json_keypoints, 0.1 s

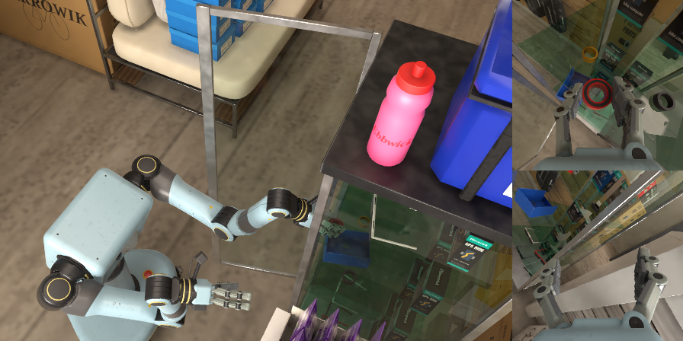R 618 -48 353, 83 49 -27, 50 -45 74, 104. L 766 275 342, 69 40 -60, 58 -80 14, 45. Camera 821 -520 1629, -22 54 -81, 90 43 4
{"right": {"points": [518.1, -106.8, 386.1, 586.4, -20.5, 307.7, 649.0, -76.1, 399.2]}, "left": {"points": [683.2, 227.2, 413.7, 785.3, 249.1, 346.1, 747.2, 301.3, 337.0]}}

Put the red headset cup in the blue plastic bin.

{"right": {"points": [518.2, -106.7, 385.8, 586.5, -20.5, 307.5, 649.1, -76.1, 399.0]}, "left": {"points": [639.5, 224.7, 407.9, 739.6, 264.9, 348.2, 702.4, 306.1, 339.9]}}
